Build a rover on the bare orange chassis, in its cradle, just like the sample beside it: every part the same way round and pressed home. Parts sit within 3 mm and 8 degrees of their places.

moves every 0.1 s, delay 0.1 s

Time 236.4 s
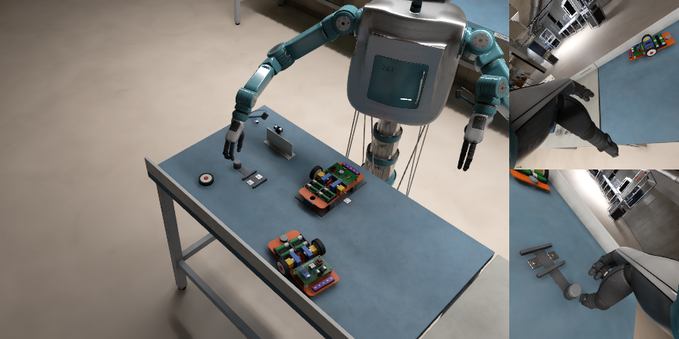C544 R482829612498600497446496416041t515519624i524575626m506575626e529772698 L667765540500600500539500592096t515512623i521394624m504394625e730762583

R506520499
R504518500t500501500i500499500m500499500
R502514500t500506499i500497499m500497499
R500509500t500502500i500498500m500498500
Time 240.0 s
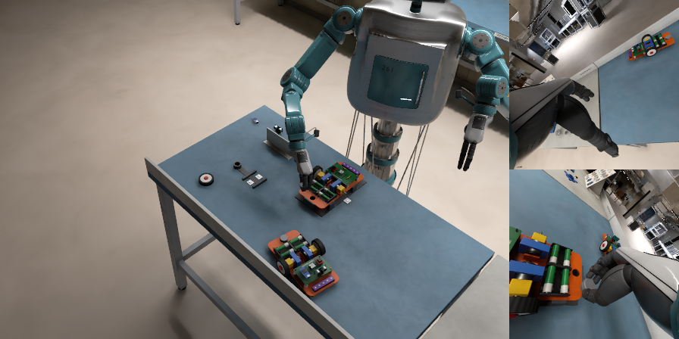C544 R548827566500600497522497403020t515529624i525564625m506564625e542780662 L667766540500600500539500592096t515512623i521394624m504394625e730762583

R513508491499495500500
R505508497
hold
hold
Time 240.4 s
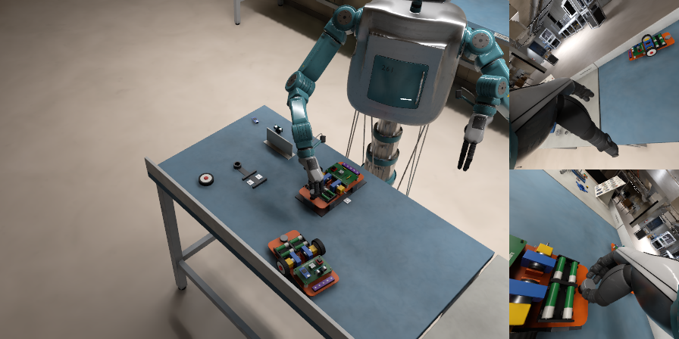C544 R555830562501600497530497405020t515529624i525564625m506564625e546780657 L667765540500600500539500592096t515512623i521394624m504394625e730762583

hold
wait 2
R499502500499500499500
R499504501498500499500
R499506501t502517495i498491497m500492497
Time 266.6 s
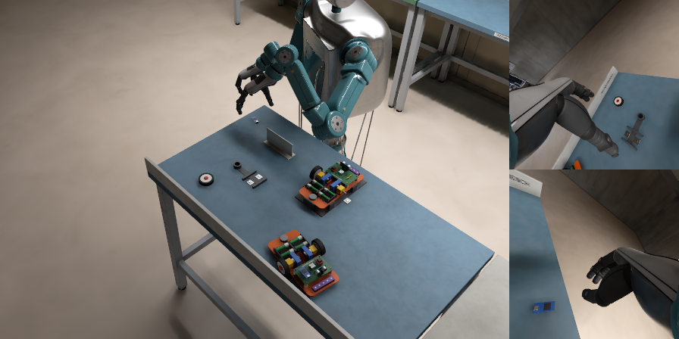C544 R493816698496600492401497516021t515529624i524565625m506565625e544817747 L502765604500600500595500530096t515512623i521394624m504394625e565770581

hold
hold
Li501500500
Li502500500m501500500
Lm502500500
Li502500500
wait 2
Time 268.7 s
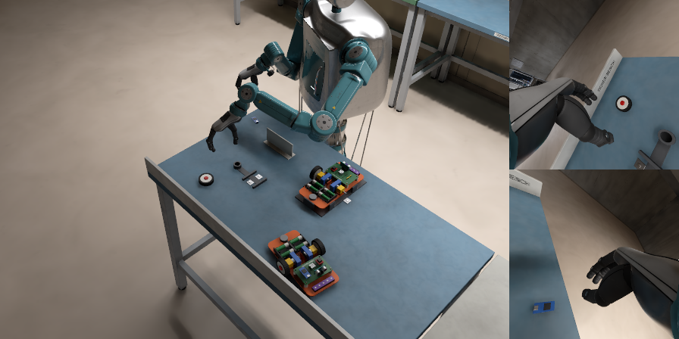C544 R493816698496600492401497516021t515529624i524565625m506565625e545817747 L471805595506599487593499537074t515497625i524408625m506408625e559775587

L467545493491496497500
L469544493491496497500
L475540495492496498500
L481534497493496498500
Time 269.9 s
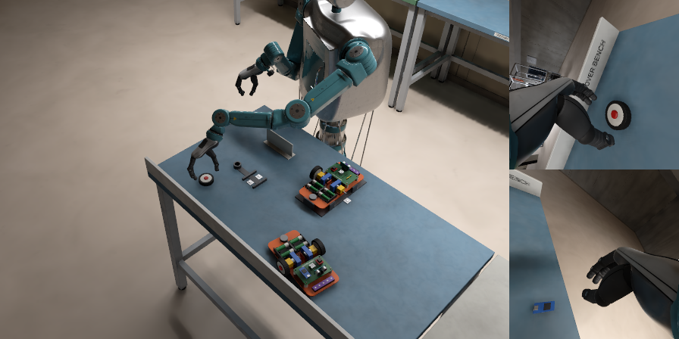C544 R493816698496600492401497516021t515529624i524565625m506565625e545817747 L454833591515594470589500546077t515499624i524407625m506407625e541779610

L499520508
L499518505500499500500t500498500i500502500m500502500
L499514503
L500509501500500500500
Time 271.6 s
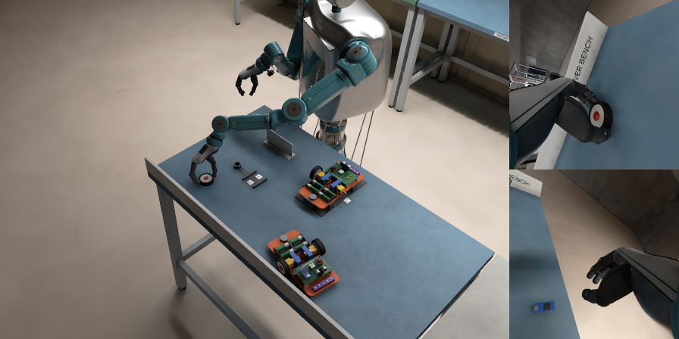C544 R493816698496600492401497516021t515529624i524565625m506565625e545817747 L453843593516594470588500547055t515488624i524419625m507418625e539781616

L501499500t504456486i498522496m499521494
L501493500t504457486i498524496m499523494
L500487500t504457486i498525496
L499484500
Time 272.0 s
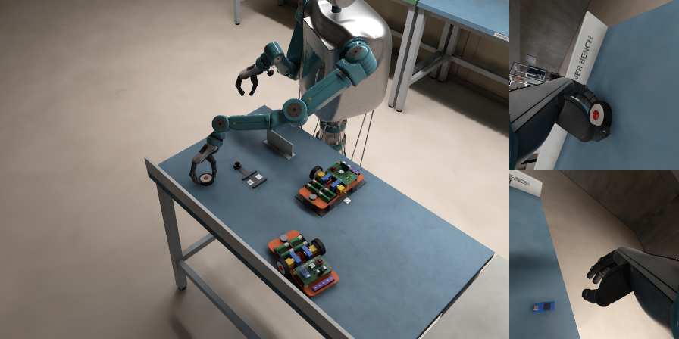C544 R493817698496600492401497516021t515529624i524565625m506565625e545817747 L454842593516594470588500547051t515485624i524419625m505418625e539781615

L499486500
L500492500
hold
L500500500
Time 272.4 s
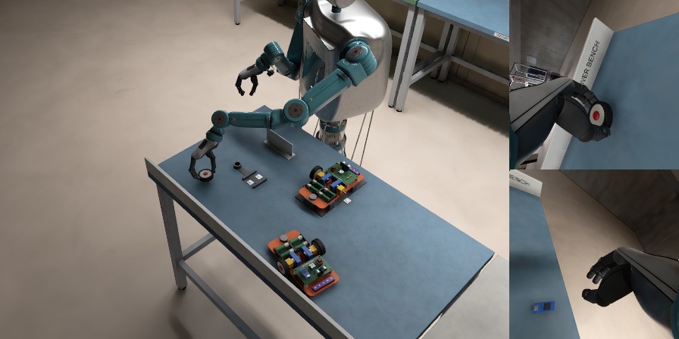C544 R493816698496600492401497516021t515529624i524565625m506565625e545817747 L453837593516594470588500547051t515486624i524420625m505419625e540780613

L500500500
hold
R500499500e503503495 L500499500
Re506506489 Le500504495
R500500500e507508487 Le500506494
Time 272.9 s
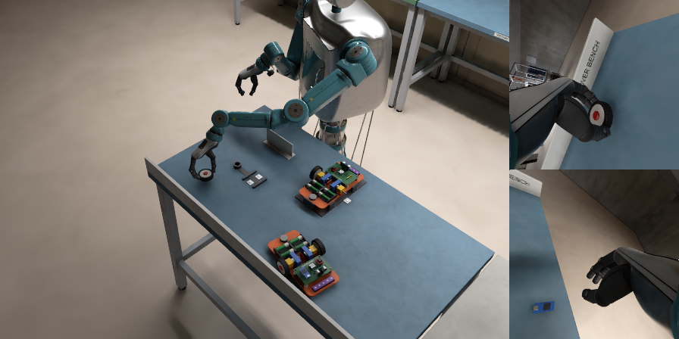C544 R493816698496600492401497516021t515529624i524565625m506565625e545817746 L453836593516594470588500547051t515486624i524420625m505419625e540780612

R500501500e505506491 L499500500
R500500500
hold
hold
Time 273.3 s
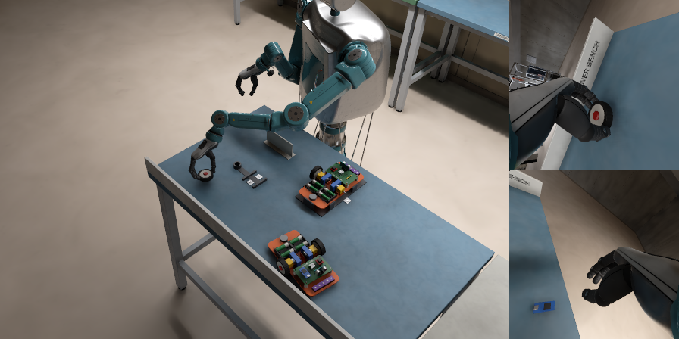C544 R493817698496600492401497516021t515529624i524565625m506565625e547820742 L453837593516594470588500547051t515486624i524420625m505419625e540782611

hold
L507499498504498500500
L516497495508496500500
L525495491513493500500
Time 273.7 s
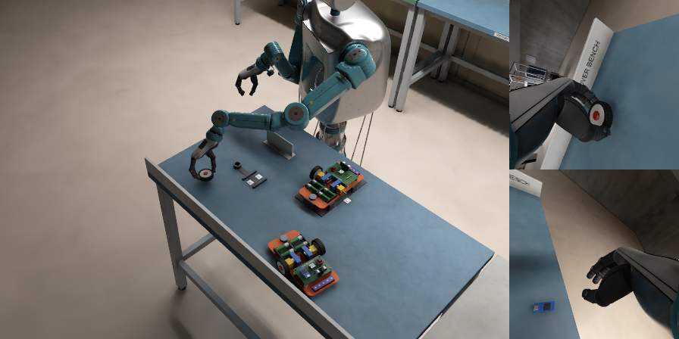C544 R493816698496600492401497516021t515529624i524565625m506565625e547820742 L454836593516595472588499547051t515486624i524420625m505419625e541783610

L530495489516492501500
L533494488518491501500
L535494488518491501500
L537493488518491502500
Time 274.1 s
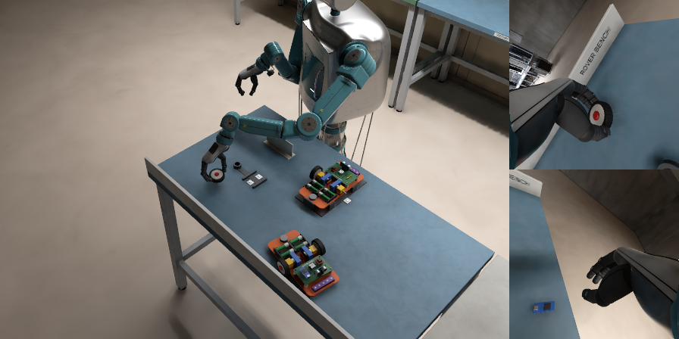C544 R493816698496600492401497516021t515529624i524565625m506565625e547820742 L466834590517598495582489556051t515486624i524420625m505419625e552786598

L538494488518491503500
L539494488518491503500
L539494488518491503500
L541493487518491503500
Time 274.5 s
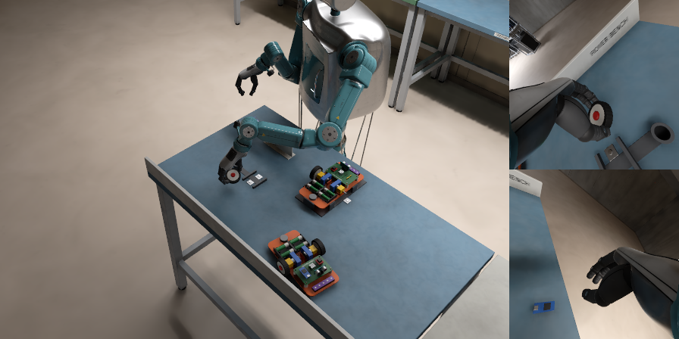C544 R493816698496600492401497516021t515529624i524565625m506565625e547820742 L482831586511597522575477562051t515486624i524420625m505419625e568789588

L542494487517491504500e549494481
L544494487517491505500
L546493486517491505500
L547493486517491505500
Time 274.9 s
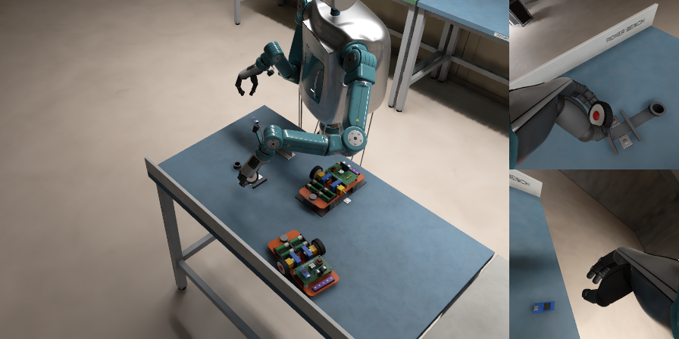C544 R493816698496600492401497516021t515529624i524565625m506565625e547820742 L500828581501589546569466564051t515486624i524420625m505419625e589787580

L547493487517491506500
L546493488515492506500e553490503
L546493488514493506500e547504513
L549494487514493506500e544511520
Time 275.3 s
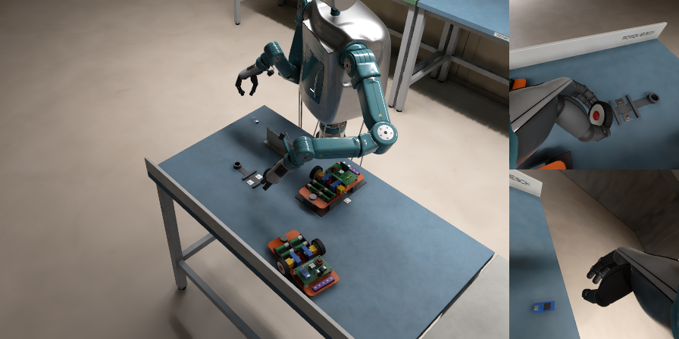C544 R493816698496600492401497516021t515529624i524565625m506565625e547820742 L519824577486575565564457563051t515486624i524420626m505419625e613780578

L553494486514493506500
L557494485514493507500t503456485i498524495m501521495
L558494486513493507500
L558494486512493506500
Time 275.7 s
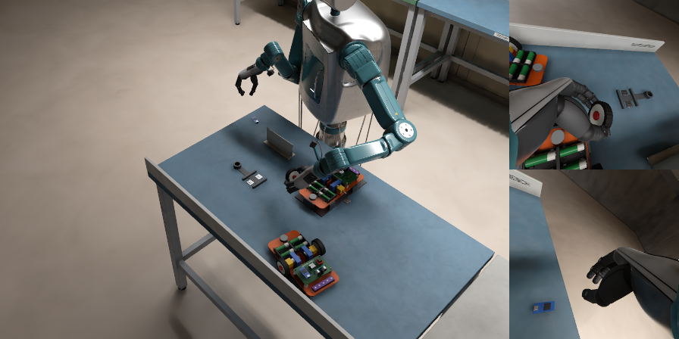C544 R493816698496600492401497516021t515529624i524565625m506565625e547820742 L540820571471558576562451561051t515486624i524420625m505419625e631786588

L557494487511494505500
L557496487510495505500
L557498487510496505500
L556502487509496505500e513498512
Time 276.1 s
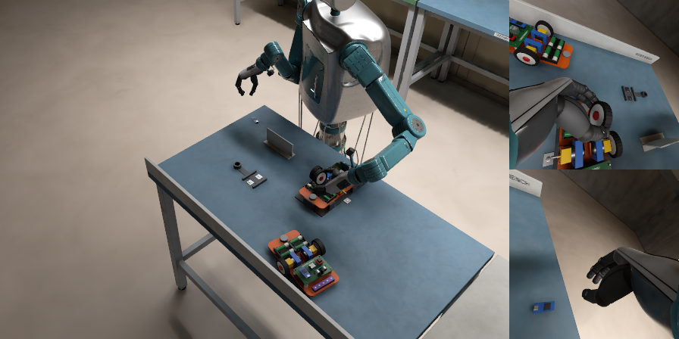C544 R493816698496600492401497516021t515529624i524565625m506565625e547820742 L564816565459543580561448560051t514485624i524420626m507418625e642789599

L554508488507496505500e512494507
L545516491506497504500
L531525494505498502500t506456485i497524495m500523494
L517533497503499501500
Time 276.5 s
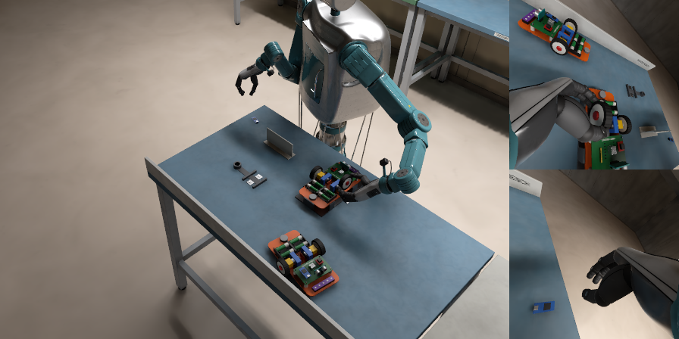C544 R493816698496600492401497516021t515529624i524565625m506565625e547820742 L586818560451531581562446558051t514485624i524420625m507418625e647787603

L506536499
L501532501
L500523501
L500514500
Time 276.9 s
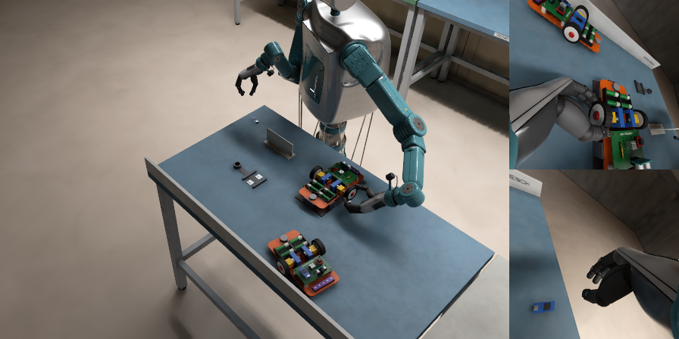C544 R493816698496600492401497516021t515529624i524565625m506565625e547820742 L590832559450528582562446557051t514485624i524420626m507418625e643791602

hold
hold
Lt507456485m499522494
hold
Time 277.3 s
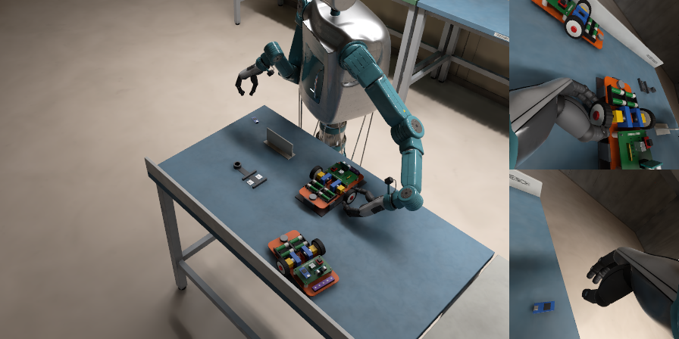C544 R493816698496600492401497516021t515529624i524565625m506565625e547820742 L590835559450529582562446557051t514485624i524420626m507418625e641792601

L499500501
L498499503502498501500
L497499504502498502500
L496499504
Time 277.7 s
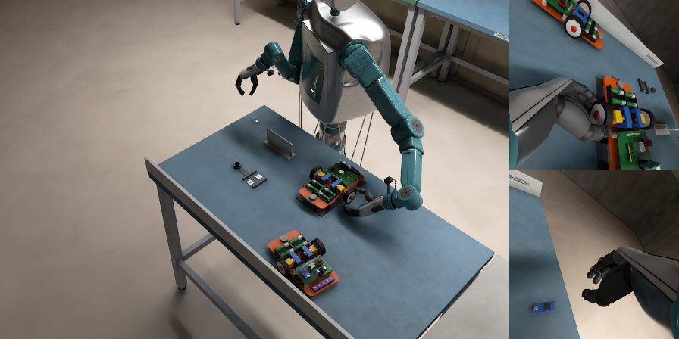C544 R493816698496600492401497516021t515529624i524565625m506565625e547820742 L590835559449528581561445557051t517486624i524420625m506419625e642792602

L495499504
L496500504
L497500504
hold
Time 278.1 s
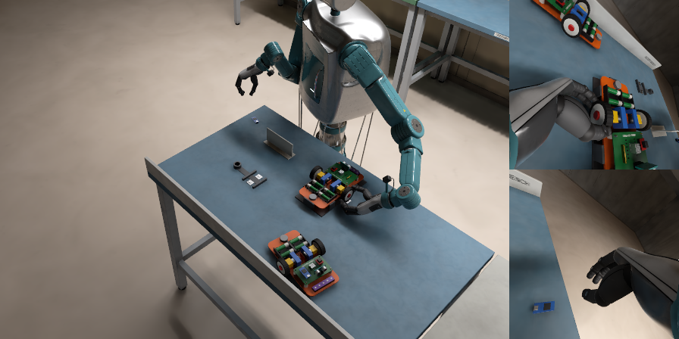C544 R493816698496600492401497516021t515529624i524565625m506565625e547820742 L588835561448526581561446557051t518486624i524420625m506419625e642794604

Lt502456484i497524494
hold
hold
L498500502
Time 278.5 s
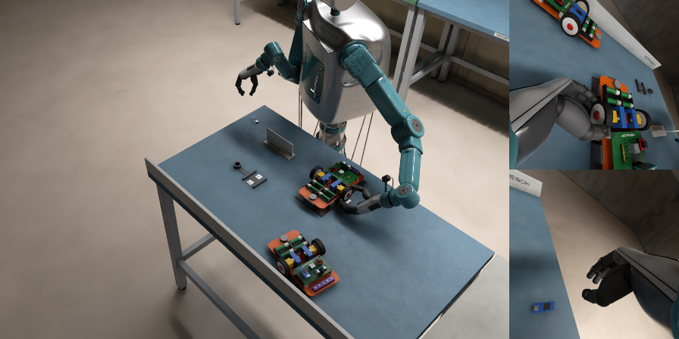C544 R493816698496600492401497516021t515529624i524565625m506565625e547820742 L587835562448526581561446557051t517485624i523420625m506419625e642794604

L495500505
L494500506
L494500507
L492501509
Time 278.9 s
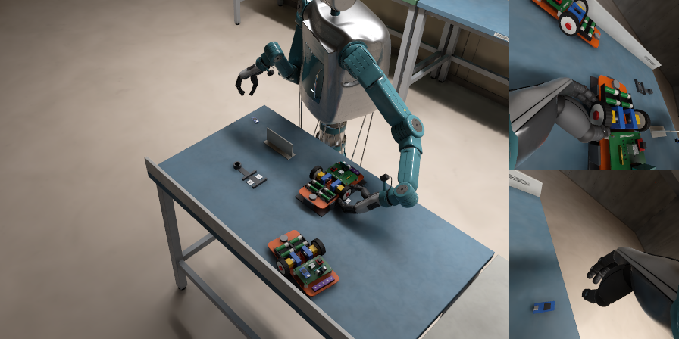C544 R493816698496600492401497516021t515529624i524565625m506565625e547820742 L586835562448527581561446557051t516486624i523420625m506419625e643794605

L491500512
L491500512t504456486i499523496m500522494
hold
hold
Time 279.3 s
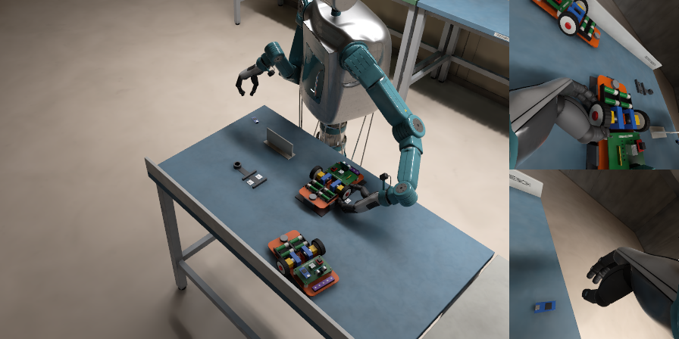C544 R493816697495600492401497516021t515529624i524565625m506565625e547820742 L586835563447527581561445558051t514486624i523420625m506419625e644795607

L497501505
L501501500
L503501498
L504501497
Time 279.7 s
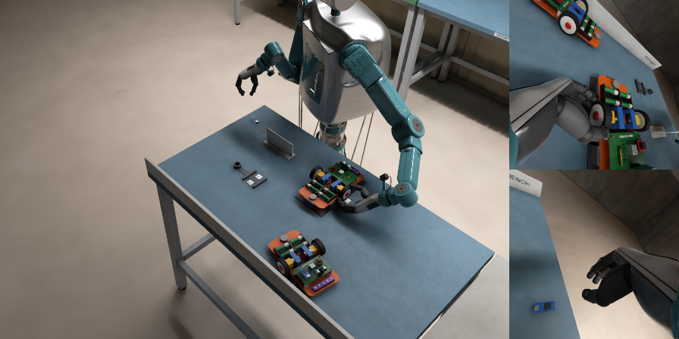C544 R493816698496600492401497516021t515529624i524565625m506565625e547820742 L586835563448527581561445557051t515486624i524421625m506419625e643794606

hold
hold
hold
L500500500
L499500501t502465491i498517497m499517495
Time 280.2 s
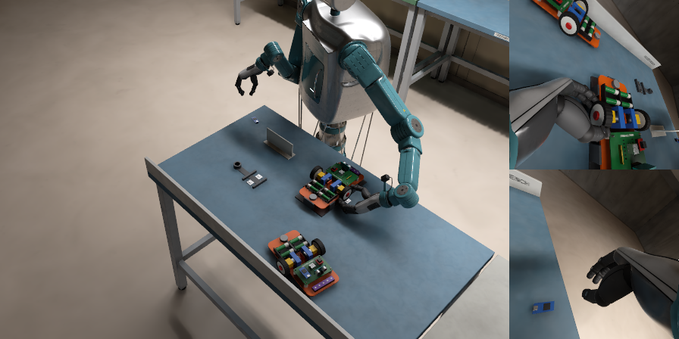C544 R493816698496600492401497516021t515529624i524565625m506565625e547820742 L587835562448526581562446557051t515486624i525420625m507419625e642794605

Lt500488499i499506500m500506499
Lt500501500i500499500m500499500
Lt500501500
Lt500501500i500498500m500498500
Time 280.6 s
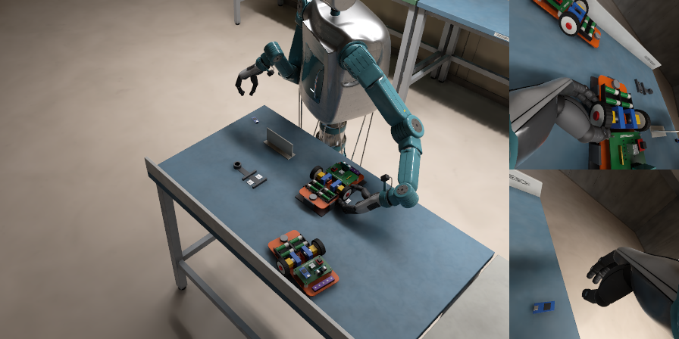C544 R493816698496600492401497516021t515529624i524565625m506565625e547820742 L587835562448526581561446557055t515488624i525419625m506418625e643794605

Lt500501500i500498500m500498500
Lt500505500i500494500m500495500
Lt500510500i500489500m500489500
Lt500510500i499490500
Lt500506500i499495500m500495500
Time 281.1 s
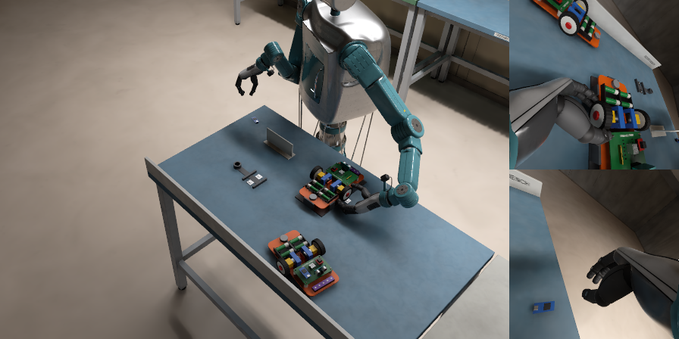C544 R493816698496600492401497516021t515529624i524565625m506565625e547820742 L587835562448526581561446557066t515493624i525412626m506412625e643794605

Li499500500m500501500
Lt500499500m500502500
Lt500499500
L503500497
L505500494
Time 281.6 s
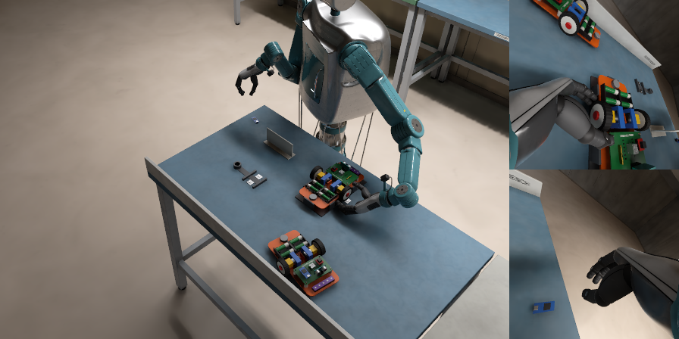C544 R493816698496600492401497516021t515529624i524565625m506565625e547820742 L587835562448526581561446557075t515499624i524408626m506408625e643794605

L507500492
L508499491
L508495492
L506492493
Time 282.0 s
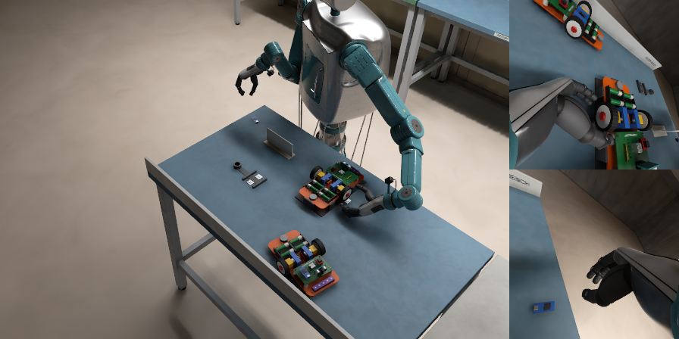C544 R493816698496600492401497516021t515529624i524565625m506565625e547820742 L590835559448526581561446557075t515498624i524408626m506408625e641793602

L503490496
L501489499
L501490500
L500492500
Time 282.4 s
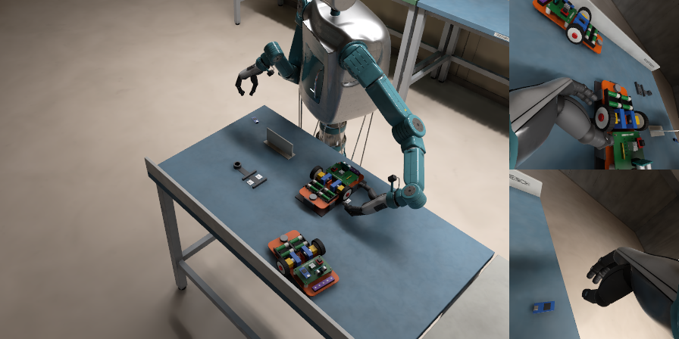C544 R493816698496600492401497516021t515529624i524565625m506565625e547820742 L591830558448527581561446557075t515498624i524408626m506408625e642791601

hold
L500499500
hold
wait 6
Lm500501500
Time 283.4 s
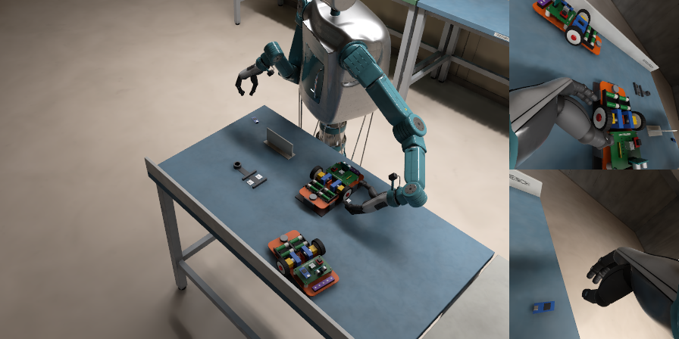C544 R493816698496600492401497516021t515529624i524565625m506565625e547820742 L591829557448526581561446557075t515498624i524408626m506408625e643790601

Lt500503500i498496500m499510499
Lt500508500i495491500m498532485
Lt500512500i493488499m499545461
Lt500511499i493491498m501535455
Lm501517468
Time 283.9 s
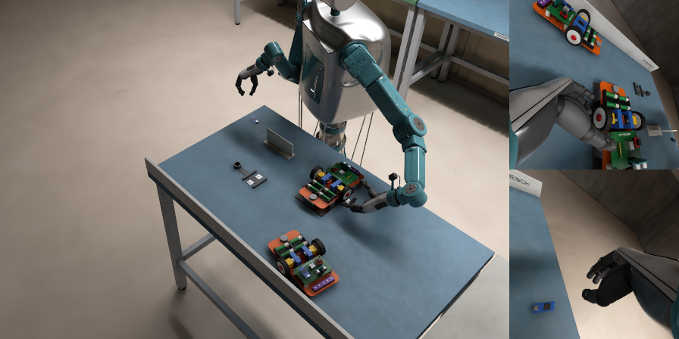C544 R493816698496600492401497516021t515529624i524565625m506565625e547820742 L591829557448526581561446557071t515508624i518397625m505448600e643790601

Lm501504487
Li500499500m500501493
hold
hold
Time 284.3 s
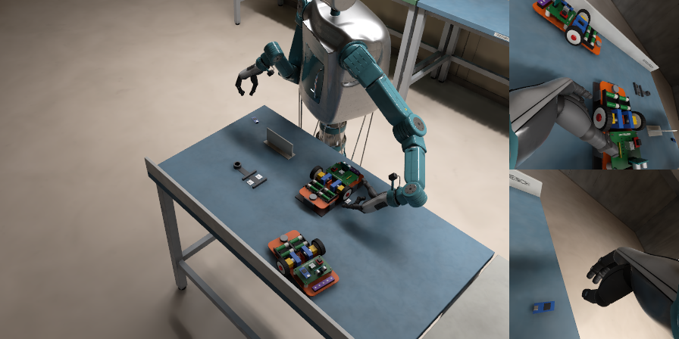C544 R493816698496600492401497516021t515529624i524565625m506565625e547820742 L591829557448526581561446557072t515512623i515395624m506456576e643790601

hold
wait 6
R496500506500498500500t500494500i500506500m500506500 L500492500t500495501i500505501
R491500514501496500500t500489500i500511500m500511500e492502513 L500484500500501500500t500493502i500508502
R485500525501494499500t500484500i500516500m500516500e484501525 L497478503498507499500t500488501i500512501
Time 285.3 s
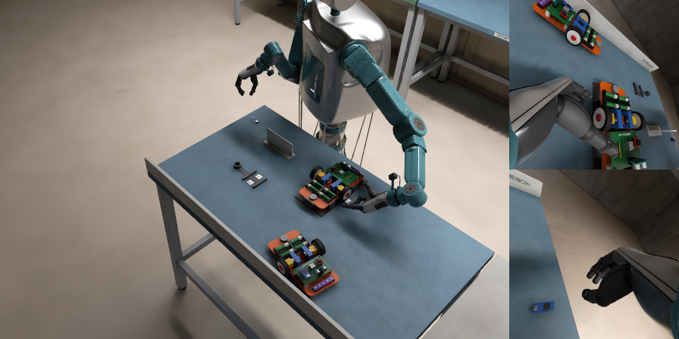C544 R492816699496600492401497515023t515528624i524566625m506566625e547820743 L591828557448526581561446557070t515511623i515396624m506456574e643790601

R479499534502492499500t500484500i500515500m500516500e482500532 L492475507496513498500t500487500i500514496
R474499541502489499500e484499538 L487479513495517498500t500489497i500512493
R472499545502488499500i500505500e481495548 L484485518495518498500t500491492i500511486e500490491
R471498547502487500500e483492550 L483490520494518498500t501488484i501511486
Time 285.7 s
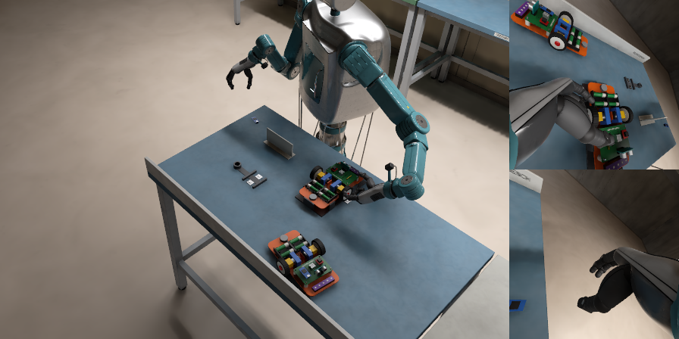C544 R484816712498600494400498503059t515510624i524583625m506584625e540820756 L589818561462532587569447549047t515497624i516413622m506456574e644786599

R471498548502487500500e488491544 L482493522494519498500t501490485i501510490
R472499547503488499500e493491538 L481496523494519499500t501490489i501510495
R473499545503489500500e494489534 L481498523494519500500t501489496i501508499
R476499539502490500500 L481499523494518500500t501490498
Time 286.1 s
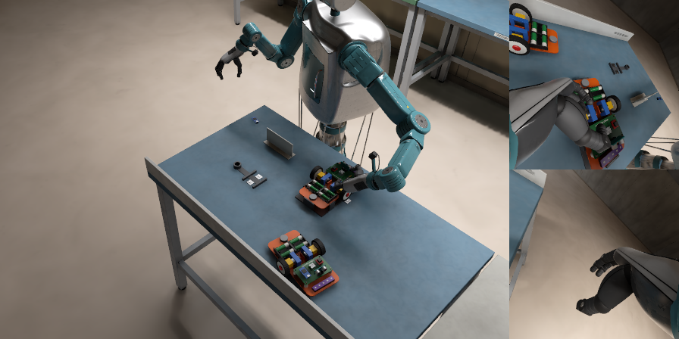C544 R472816733500600497401499484062t515508624i524585625m506586625e534816775 L582816570488540591579448533027t517484608i517426608m506456574e643784596

R481499532501491500500 L481500523494518500500t500497499
R486499522501494500500 L481500523494518501500
R491500514501497500500 L482501523494519501500t500501500
L482501523494519501500t500499500
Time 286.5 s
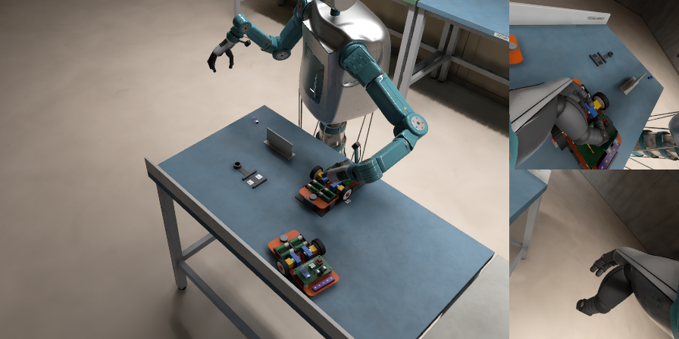C544 R463815747500600500404500471063t515508624i524585625m506586625e533812785 L575816580513549586586451515018t517477606i517431608m506456574e640783592

R499500502 L482501524494518502500t500498499i500504498m500500499
L482502524494518503500t500499500i500501500m501500500
L482502524494518504500t500498500i500503499
L482502524494518504500t500499501i500499501m500500501
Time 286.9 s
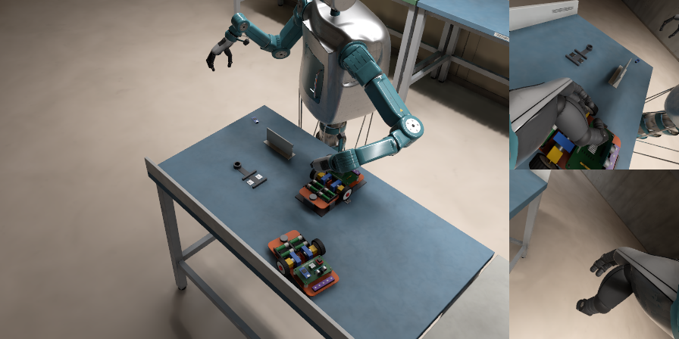C544 R462815749500600500405500470063t515508624i524585625m506586625e532812786 L568817590535557575588453494015t517475606i517433607m506456574e634781587

L482502524495518504500e483489485
L482502524495518504500
L482503525495518504500
L483503525496518505500
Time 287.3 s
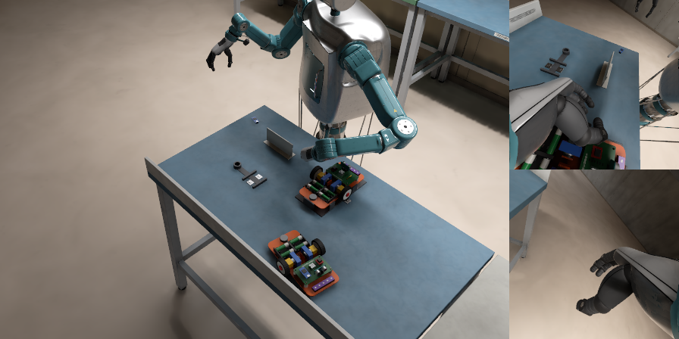C544 R462815749500600500404500470063t515508624i524585625m506586625e532812786 L561818600550565558586457473014t517474607i517433608m506456574e627777581

L483502524496518506500
L483502524496518506500
L483502525497518506500
L483502525498518506500
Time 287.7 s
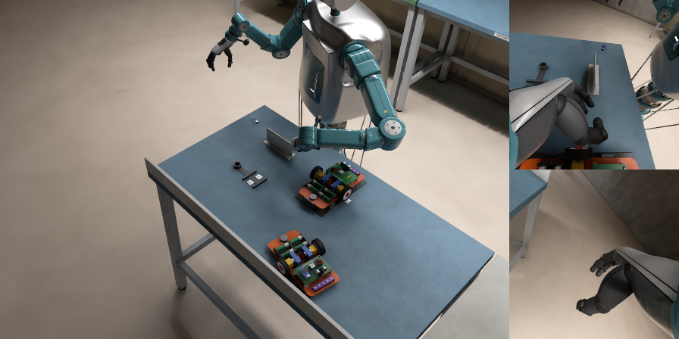C544 R462815749500600500404500470063t515508624i524585625m506586625e532812786 L554819610559572538579460453015t517474607i517433608m506456574e616775576

L484503525498518506500
L484503525498518506500
L484502525498518506500
L484502525499519507500
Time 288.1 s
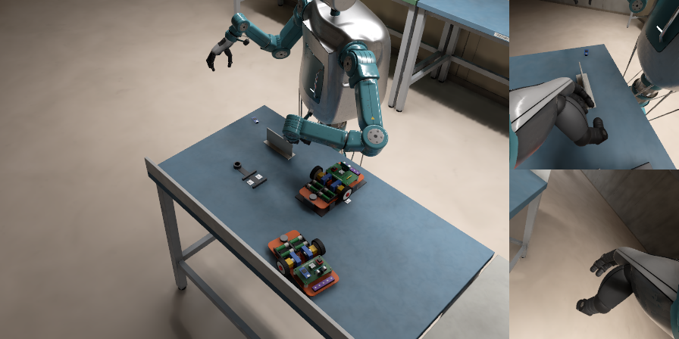C544 R462815749500600500404500470063t515508624i524585625m506586625e532812786 L547821620560578519566465434015t517474607i517433608m506456574e602785579

L485502525499519507500
L485502525499518506500e468510510
L485503525500518506500e469505508
L485503524501518507500e470500507
